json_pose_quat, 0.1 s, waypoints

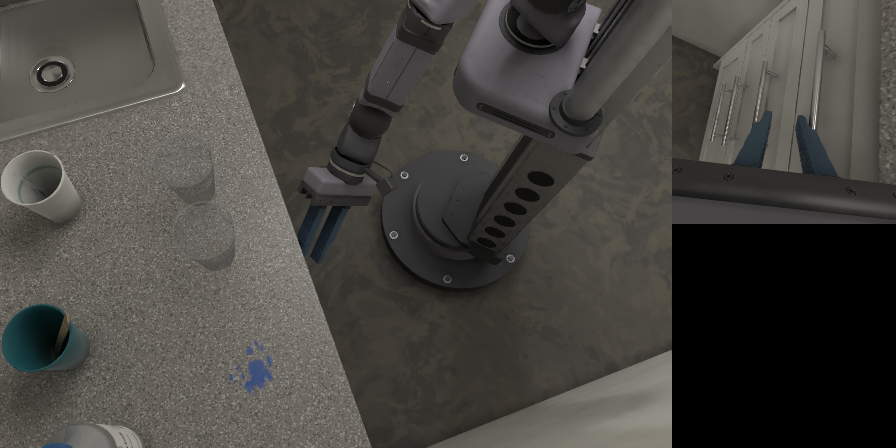R 259 530 291, 6 72 -69, 55 55 63, 35. Camera 110 804 1254, 13 -34 -93, -90 -43 3
{"arm": {"position": [0.259, 0.530, 0.291], "rotation": [0.088, -0.275, -0.877, -0.384], "gripper": 0.035}}

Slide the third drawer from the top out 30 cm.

{"arm": {"position": [0.251, 0.522, 0.284], "rotation": [0.089, -0.277, -0.877, -0.383]}}
